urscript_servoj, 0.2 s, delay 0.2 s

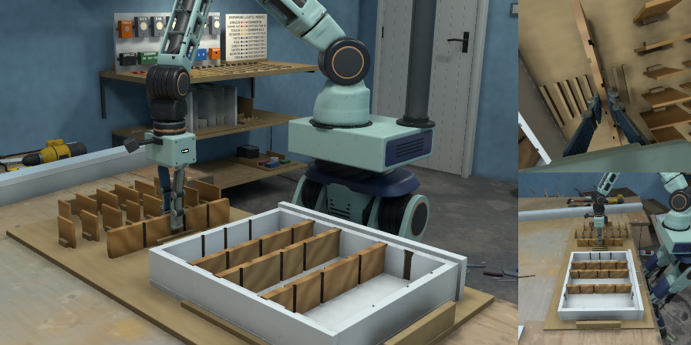R joints 42 43 35 115 -43 36 -157, 456 -104 837, -1 0 -100, -2 -100 0, 13. Torso joints 368. Base. Camera 1201 867 1268, -69 -67 -26, -70 72 1
servoj([0.7349, 0.7499, 0.6117, 2.0046, -0.7422, 0.6268, -2.7459])
rq_move(232)
set_torso([0.368])
set_base([0.000, 0.000, 0.0000])

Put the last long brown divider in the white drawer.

servoj([0.7376, 0.7452, 0.6154, 2.0060, -0.7392, 0.6297, -2.7477])
rq_move(255)
set_base([0.000, 0.000, -0.0001])
